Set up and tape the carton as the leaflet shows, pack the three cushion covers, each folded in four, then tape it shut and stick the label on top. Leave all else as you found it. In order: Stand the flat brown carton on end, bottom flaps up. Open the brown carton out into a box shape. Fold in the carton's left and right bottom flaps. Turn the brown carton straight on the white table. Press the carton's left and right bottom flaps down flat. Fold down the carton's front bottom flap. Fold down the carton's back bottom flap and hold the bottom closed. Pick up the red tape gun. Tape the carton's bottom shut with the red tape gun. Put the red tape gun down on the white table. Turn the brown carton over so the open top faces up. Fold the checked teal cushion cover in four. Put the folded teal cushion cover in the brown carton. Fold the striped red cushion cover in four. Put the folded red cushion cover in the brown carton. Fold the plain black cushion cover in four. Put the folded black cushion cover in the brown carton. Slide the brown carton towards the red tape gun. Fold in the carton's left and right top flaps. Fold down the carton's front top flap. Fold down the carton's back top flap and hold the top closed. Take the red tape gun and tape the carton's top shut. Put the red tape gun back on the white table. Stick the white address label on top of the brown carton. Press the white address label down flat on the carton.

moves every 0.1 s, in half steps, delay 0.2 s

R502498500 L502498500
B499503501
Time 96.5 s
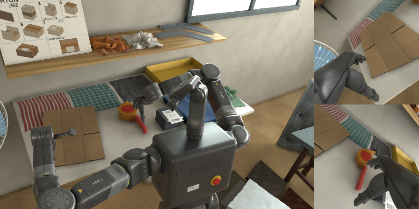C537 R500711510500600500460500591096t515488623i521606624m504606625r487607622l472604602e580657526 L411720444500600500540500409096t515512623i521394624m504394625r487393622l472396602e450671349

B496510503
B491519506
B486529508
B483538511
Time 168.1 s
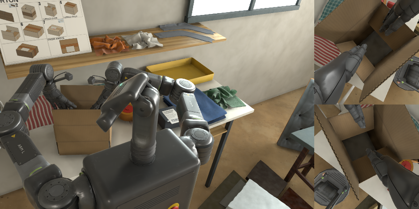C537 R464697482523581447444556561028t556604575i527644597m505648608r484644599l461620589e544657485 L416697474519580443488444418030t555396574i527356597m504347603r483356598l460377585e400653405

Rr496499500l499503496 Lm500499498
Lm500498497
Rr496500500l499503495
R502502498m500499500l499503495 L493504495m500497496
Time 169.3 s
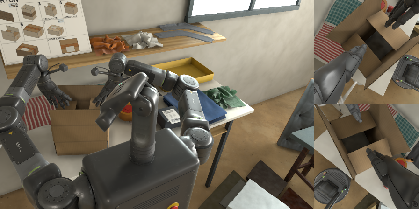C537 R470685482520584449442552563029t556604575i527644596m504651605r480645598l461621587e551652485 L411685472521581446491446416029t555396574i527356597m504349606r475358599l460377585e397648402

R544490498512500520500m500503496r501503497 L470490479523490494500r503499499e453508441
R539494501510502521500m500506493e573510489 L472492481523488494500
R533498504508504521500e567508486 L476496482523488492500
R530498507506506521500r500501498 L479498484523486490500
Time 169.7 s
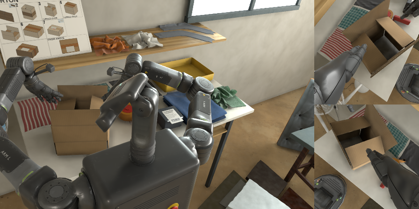C537 R478683482509590457436539567028t556604575i527644596m504649608r482645598l461621587e563653484 L405683469527588460494460409029t555396574i527356597m504349606r482355598l460377585e389649392

R528506507502508520500m500499500 L481506483520486488500
R526508508502508520500r500499500 L483508483518484489500
R524512508504510520500m500503496r500499501 L485514482516482487500
R523514506504512520500m500506493 L487514484516482487500
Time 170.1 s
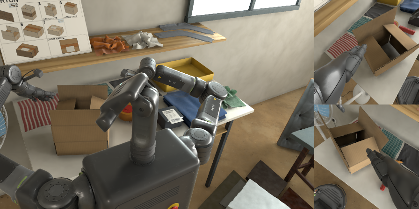C537 R484684485491591460434525571027t556604575i527644596m504648609r482645596l461621587e580656479 L400684466538590479503476403029t555396574i527356597m504349606r482355597l460377585e380655377

R521518504502512520500 L489518484516482487500
R519522505502514520500m500504495 L491522485514482485500
R515526503501514518500m500499500 L496526487511482484500
R511528502499514518500 L498528486512482486500
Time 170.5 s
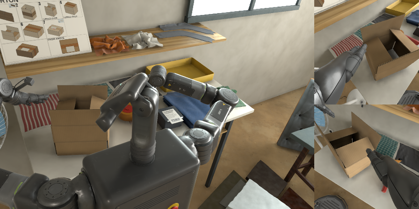C537 R488688486474590464439514578029t556604575i527644596m504651605r482645597l461621587e592659474 L398688464548587495514486402029t555396574i527356597m504349606r482355597l460377585e376661366

R508526501499514514500m500504495 L498524488508484488500
R506520499500510510500 L501518492506488489500
L503508495
R502502498500502502500
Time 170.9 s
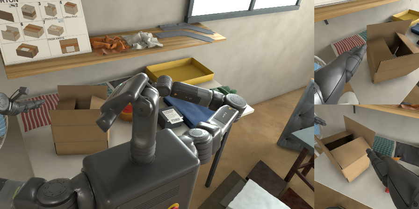C537 R489693487462586467445508583028t556604575i527644596m504650607r482645597l461621587e599662469 L398693463556582506524491403029t555396574i527356597m504349606r482355597l460377585e375666359

L500498498
Rm500499500
Rm500503496
hold
